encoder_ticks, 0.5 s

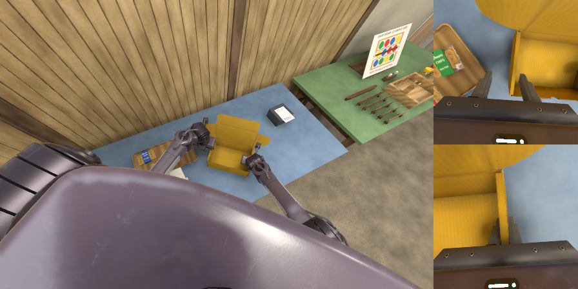R joints 21 3 -53 49 0 -42 47, 514 -20 27, 41 5 -91, 12 -99 0, 9. L joints -5 10 -4 92 -26 -73 39, 455 226 136, 20 2 -98, 13 -99 1, 50. Torso joints 945. Base. Camera 115 25 877, 44 18 -88, 38 -93 0
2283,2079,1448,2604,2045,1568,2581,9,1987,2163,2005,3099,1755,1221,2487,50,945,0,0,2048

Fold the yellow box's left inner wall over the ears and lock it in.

2274,2103,1482,2693,2008,1495,2578,24,1998,2191,2141,3023,1542,1310,2322,68,945,0,0,2048
